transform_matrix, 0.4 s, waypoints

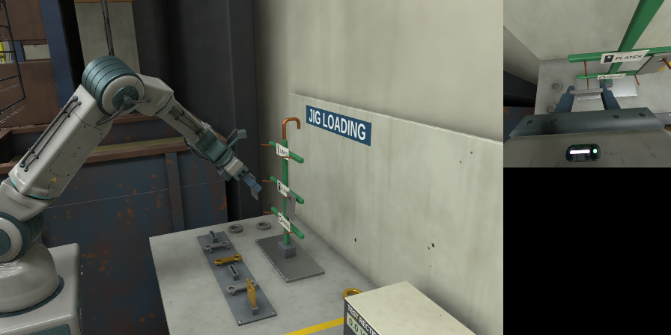R 684 154 225, 66 -3 -75, -4 -100 1, 48. Base. Camera 274 -910 639, 34 89 -30, 93 -37 -5
matrix: 0.750 -0.039 0.660 0.684 -0.025 -0.999 -0.032 0.154 0.661 0.008 -0.750 0.225; gripper: 0.048
base: 0.000 0.000 0.000

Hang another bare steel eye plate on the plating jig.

matrix: 0.747 -0.040 0.663 0.692 -0.025 -0.999 -0.032 0.153 0.664 0.007 -0.748 0.225; gripper: 0.036
